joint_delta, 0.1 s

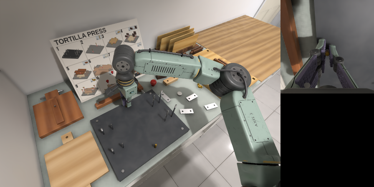R joints 41 106 -82 90 106 -98 147, 759 53 931, 1 -2 -100, -100 10 -1, 6. Torso joints 597. Base. Camera 451 248 1444, 48 -41 -78, -63 -78 3

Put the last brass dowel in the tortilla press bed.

R476512482490492480507494 B500500500
